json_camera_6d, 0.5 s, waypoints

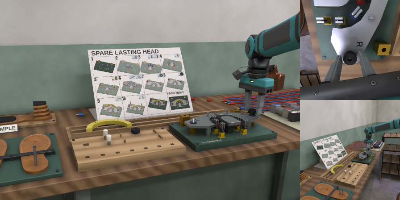R 372 35 1058, -2 96 28, -56 -24 79, 38. Base. Camera 379, 2 -96 -28
{"arm": {"position": [0.372, 0.035, 1.058], "rotation": [-0.826, 0.142, -0.545, -0.563, -0.237, 0.792], "gripper": 0.038}, "base": [0.000, 0.000, 0.000]}

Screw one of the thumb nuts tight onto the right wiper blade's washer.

{"arm": {"position": [0.372, 0.035, 1.058], "rotation": [0.214, 0.273, -0.938, -0.977, 0.041, -0.211], "gripper": 0.038}, "base": [0.000, 0.000, 0.000]}
